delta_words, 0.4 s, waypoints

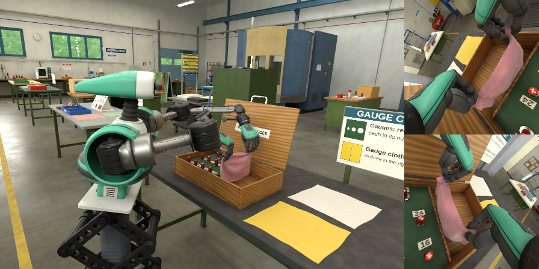R 119 405 1142, 0 100 0, 98 0 -19, 0, tips 16 33 124, 21 47 125, 7 45 125, -13 47 122, -27 49 109. L 252 403 1255, 14 98 11, -31 -6 95, 0, tips 14 -39 122, 22 -44 124, 3 -46 125, -13 -47 122, -28 -49 110. Base. Camera 573, 1 25 97, 100 -3 0

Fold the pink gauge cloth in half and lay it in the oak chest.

R left 6 down 17 away 4t502525490i498484493m499494497r500501500l500500500 L left 1 down 8 tipaway 0t504480491i497513494m503507496r500500500l500500500 B500500500
